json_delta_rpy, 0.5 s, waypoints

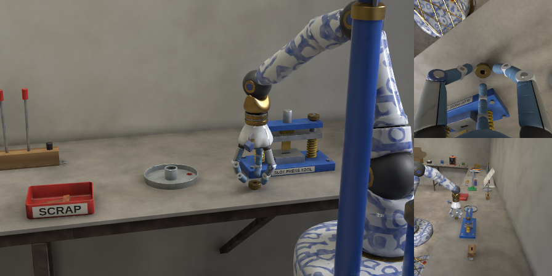R 413 179 35, 0 0 -100, 87 49 0, 43, tips 0 -30 146, 25 14 147, -26 15 146. Base. Camera -1044 708 657, 92 -25 -32, -26 -97 0

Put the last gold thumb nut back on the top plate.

{"arm": {"position": {"x": 0.6, "y": -0.1, "z": -17.5}, "rotation": {"roll": 0.0, "pitch": 0.0, "yaw": 1.5}, "grip": 0.24, "thumb": {"thumb_x": 0.0, "thumb_y": 3.7, "thumb_z": 0.2}, "index": {"index_x": -4.2, "index_y": -2.7, "index_z": 0.3}, "middle": {"middle_x": 3.5, "middle_y": -1.8, "middle_z": 0.3}}, "base": {"forward": 0.0, "left": 0.1, "turn_left": 0.0}}
